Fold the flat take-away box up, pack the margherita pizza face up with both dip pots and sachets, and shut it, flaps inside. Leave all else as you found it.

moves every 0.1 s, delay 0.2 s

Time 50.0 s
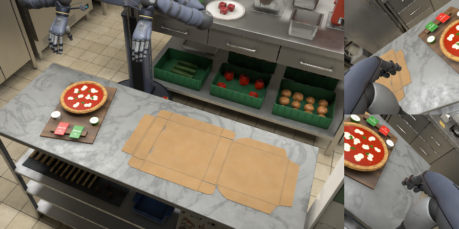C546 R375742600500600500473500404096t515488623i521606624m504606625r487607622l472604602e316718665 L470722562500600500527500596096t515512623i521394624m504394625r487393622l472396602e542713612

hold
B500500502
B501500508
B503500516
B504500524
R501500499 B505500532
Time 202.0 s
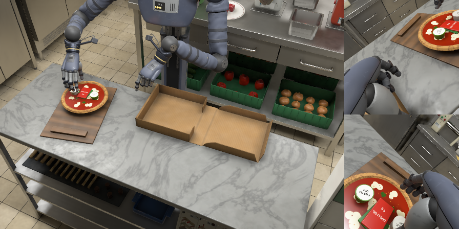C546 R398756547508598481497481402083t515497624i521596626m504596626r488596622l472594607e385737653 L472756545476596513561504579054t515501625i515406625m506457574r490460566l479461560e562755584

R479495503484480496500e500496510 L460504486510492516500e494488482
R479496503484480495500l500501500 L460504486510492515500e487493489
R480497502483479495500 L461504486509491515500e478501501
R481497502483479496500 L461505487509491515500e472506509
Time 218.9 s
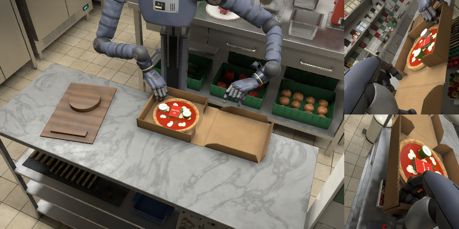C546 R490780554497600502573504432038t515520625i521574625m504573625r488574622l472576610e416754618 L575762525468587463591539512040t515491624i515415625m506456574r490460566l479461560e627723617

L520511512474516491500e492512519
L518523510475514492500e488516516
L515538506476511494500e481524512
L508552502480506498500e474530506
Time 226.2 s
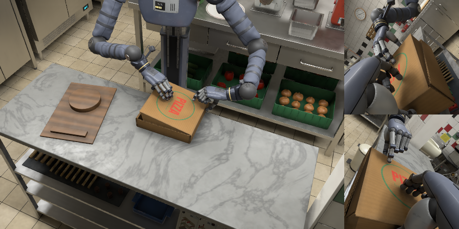C546 R495762537520597485577475442082t514497624i521595625m504594625r488595621l473592608e413748609 L539768526445583494580550468040t515491624i515416625m506456574r490460566l479461560e608737591

R500501500500501501500
Rm501498500
Rt501503501m500497500
R499501500502500501500
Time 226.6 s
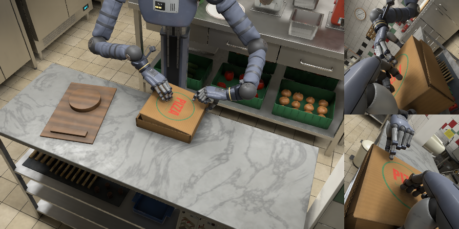C546 R495763537517598487578479441082t515499624i521595625m504596625r488595621l473592608e413748608 L539768526445583494580550468040t515491624i515416625m506456574r490460566l479461560e608737591

R497502503505500506500m500496500
R494503505507500510500t501504501
R490505505506500508500
R488509505503500503500t500499500
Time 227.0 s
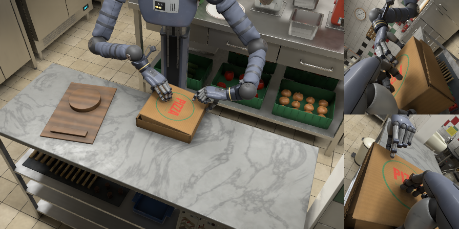C546 R494764538513599490579484440081t515500624i521595625m504596625r488595621l473593608e413747607 L539768526445583494580550468040t515491624i515416625m506456574r490460566l479461560e608737591

R491512504497500496500
R496511502494500492500e494511524
R499507501496500495500
Rt500499500m500500501
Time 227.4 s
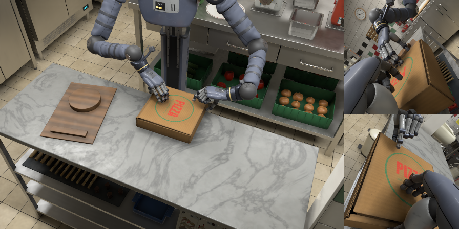C546 R490767540509599493579488440078t515501625i521595625m504593625r488595621l473593608e411747608 L540768526445583494580551468040t515491624i515416625m506456574r490460566l479461560e608737591

R500501500500500500500
R500501500
Rm500501500
hold
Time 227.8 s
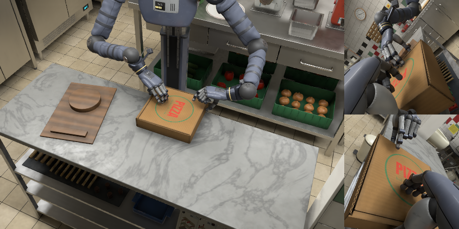C546 R490769540514598489579483441079t515500625i521595625m504593626r488595621l473593608e410749612 L539768526445583494580551468040t515491624i515416625m506456574r490460566l479461560e608737591

R501500500m500501500 L502500499
R502500499m500501500 L504500498
R502500499 L505500498
R502499500 L504499498
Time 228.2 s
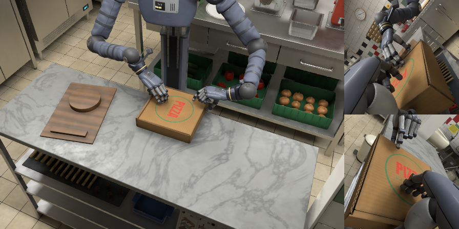C546 R490769540514598489579483441079t515499625i521595625m504593626r488595621l473593608e410749612 L540768526445583494580550468040t515491624i515416625m506456574r490460566l479461560e608737591

R501496500m500501500 L504496498
R500494500 L504494498
R499493500 L504494499
R498490502 L507491499
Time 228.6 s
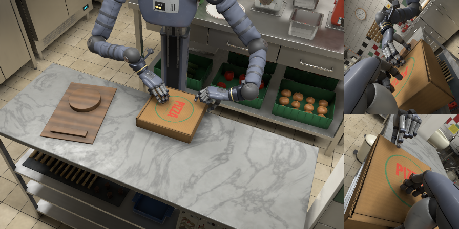C546 R491768540514598489579483441080t515499625i521595625m504594626r488595621l473593608e411748612 L542767525445583494580551468040t515491624i515416625m506456574r490460566l479461560e608736591

R492477507 L520481498
R484465514 L533472497
R475467522 L539468496
R473476525 L535470497
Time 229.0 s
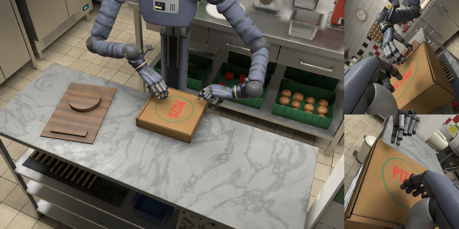C546 R489762541514598489579483441080t515499625i521595625m504594626r488595621l473593608e409747611 L546762524445583494580550468040t515491624i515416625m506456574r490460566l479461560e611734590

R483488516 L520482499
R495497505
hold
hold
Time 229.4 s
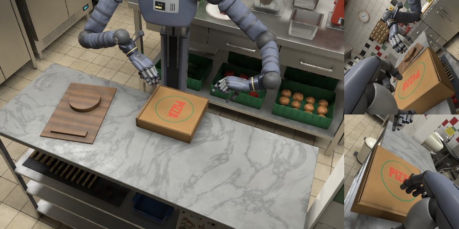C546 R480751550514598489578482441080t515499625i521595625m504594626r488595621l473593608e399743615 L560750523445583494580550468040t515491624i515416625m506456574r490460566l479461560e617727590

hold
hold
L499499501
hold
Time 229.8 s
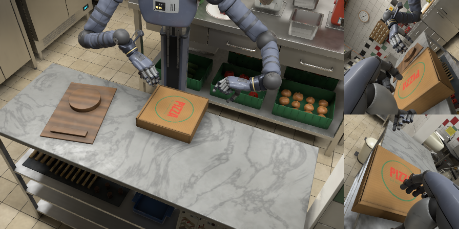C546 R480751550514599490579483441080t515499625i521595625m504594626r488595621l473593608e400743615 L560750523445583494580551468040t515491624i515416625m506456574r490460566l479461560e617727590

hold
hold
hold
hold
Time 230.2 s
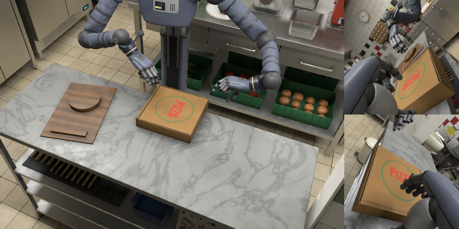C546 R480752550514599490579483441080t515499625i521595625m504594626r488595621l473593608e400743615 L560750523445583494580551468040t515491624i515416625m506456574r490460566l479461560e617727590

hold
hold
hold
hold
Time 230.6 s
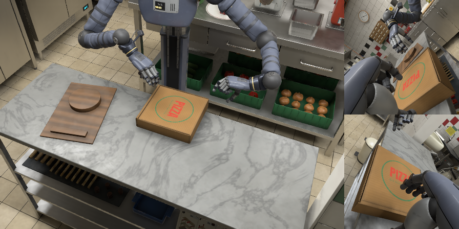C546 R480751550514598489579483441080t515499625i521595625m504594626r488595621l473593608e400743615 L560750523445583494580550468040t515491624i515416625m506456574r490460566l479461560e617727590

hold
hold
hold
hold
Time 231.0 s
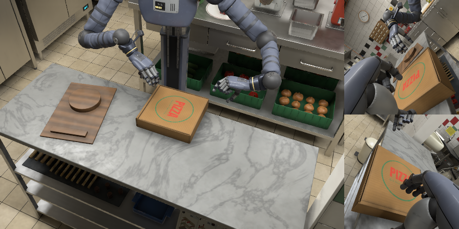C546 R480751550514598489579483441080t515499625i521595625m504594626r488595621l473593608e400743615 L560750523445583494580550468040t515491624i515416625m506456574r490460566l479461560e617727590

done
